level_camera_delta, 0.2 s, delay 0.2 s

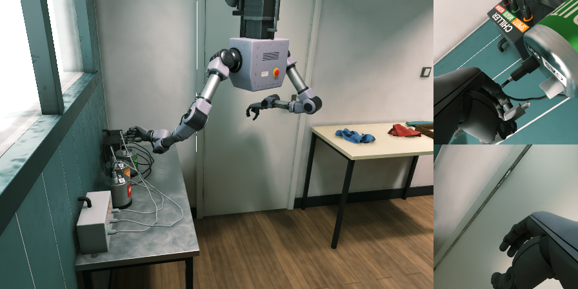R 264 677 2162, -21 95 24, -71 -32 63, 34, tips 15 22 124, 23 72 125, 5 71 125, -11 40 66, -27 37 60. L -494 650 1617, -89 2 -45, 45 0 -89, 10, tips 15 -34 124, 22 -61 125, 5 -57 125, -12 -43 56, -28 -40 50. Base. Camera 878, 1 38 92, 100 -3 0

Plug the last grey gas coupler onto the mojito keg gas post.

R500500500500500500499t500500500i500500500m500500500r500500500l500500500 L498526502499500497490t504471487i499516494m500513493r500500500l500500500 B500500500
